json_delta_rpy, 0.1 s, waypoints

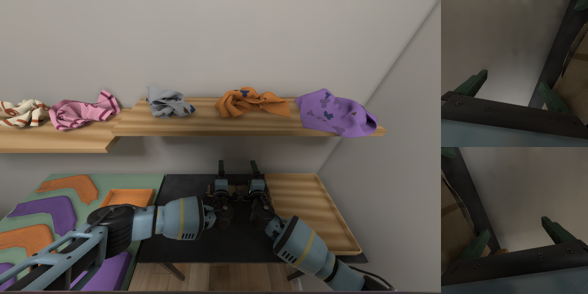R 588 -142 80, 99 0 -15, 15 -1 99, 109. L 588 -2 82, 99 1 -14, -14 1 -99, 109. Base. Head 0 42. Camera 165 0 621, 74 0 -67, 0 -100 0

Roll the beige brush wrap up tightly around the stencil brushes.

{"right": {"position": {"x": 7.4, "y": 0.0, "z": -1.1}, "rotation": {"roll": 0.0, "pitch": -0.1, "yaw": -0.5}}, "left": {"position": {"x": 8.2, "y": 0.8, "z": -1.5}, "rotation": {"roll": -0.2, "pitch": 0.1, "yaw": 0.6}, "grip": 1.00}, "base": {"forward": -0.3, "left": 0.0, "turn_left": 0.0}, "head": {"pan": -0.1, "tilt": -0.4}}
